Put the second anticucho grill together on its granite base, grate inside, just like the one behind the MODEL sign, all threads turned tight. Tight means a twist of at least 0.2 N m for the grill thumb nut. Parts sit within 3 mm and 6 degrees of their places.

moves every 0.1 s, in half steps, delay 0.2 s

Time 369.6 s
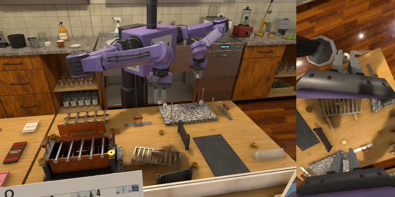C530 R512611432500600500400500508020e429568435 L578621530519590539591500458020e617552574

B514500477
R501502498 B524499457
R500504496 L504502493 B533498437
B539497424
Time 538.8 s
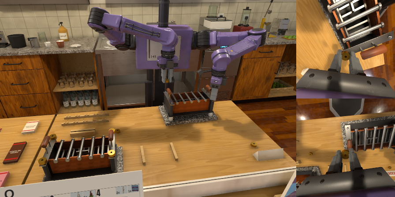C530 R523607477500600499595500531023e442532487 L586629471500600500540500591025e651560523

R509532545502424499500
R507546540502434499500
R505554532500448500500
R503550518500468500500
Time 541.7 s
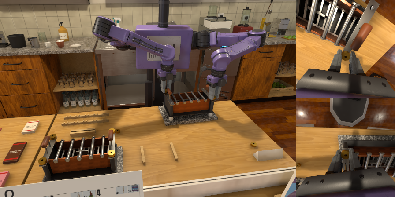C530 R524629491500600500597500525024e448541481 L586629471500600499594500534025e651562523

R500502500501646498500 L500504500502648499500
R500502500499646498500 L500504500502648499500
R500502500500646500500 L500504500500646500500
R500502500500646500500 L500504500500646500500e500512500
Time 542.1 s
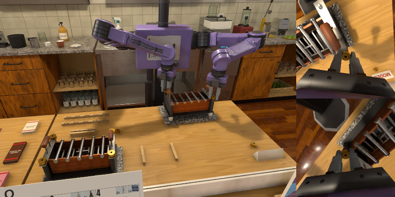C530 R524629491500600500580500440024e447544480 L586629471500600500585500448025e651564523

R500502500500646500500 L500504500500646500500
R500502500500648500500 L500504500499648498500
R500502500500648500500 L500504500499648498500
R500502500500646500500 L500504500499646498500
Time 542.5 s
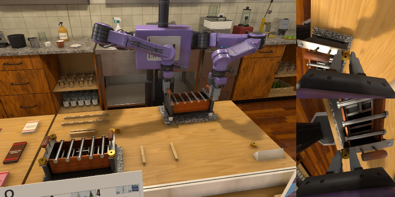C530 R524629491500600500503500400024e446547479 L586629471499600500513500401025e651565523

R500502500500646500500 L500504500500646500500e499514498
R500502500500646500500 L500502500500646500500
R500502500500646500500 L500502500500648500500
R500502500500646500500 L500502500500648500500
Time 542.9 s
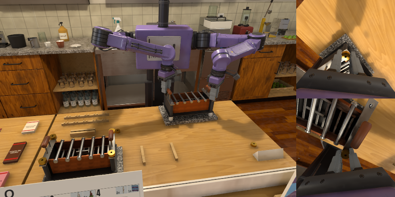C530 R524629491500600500417500444024e444552478 L586629471500600500423500436025e651567523

R500502500500646500500 L500502500500646500500
R500502500500646500500 L500502500500646500500
R500502500500646500500 L500502500500646500500e499510498
R500502500500646500500 L500502500499646498500
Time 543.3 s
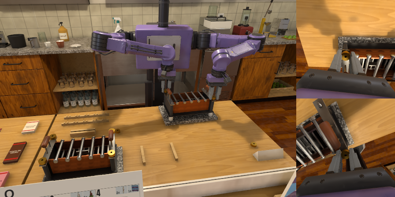C530 R524629491500600500402500519024e444555478 L586629471500600500400500510025e651568523

R500502500500638500500 L500502500499638498500
R500500500499598498500e496518499 L500502500500598500500
hold
L500502500500516500500
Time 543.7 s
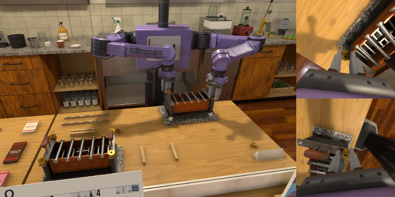C530 R524629491500600500456500590024e443562477 L586629471500600500448500585025e652569523

R500500500500502500500
hold
R500502500500492500510 L500502500500492500510
R500502500500450500508 L500502500500450500507
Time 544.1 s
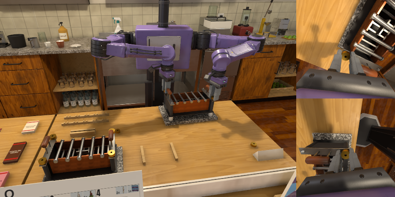C530 R524629491500600500462500593024e442562477 L586629471500600500454500589025e652569523

R500500500500404500500 L500500500500402500500
R500498500500370500500 L500500500500368500500
R498500501500358500500 L501500502500358500500e499500498
R500500500500354500500 L500500500500356500500
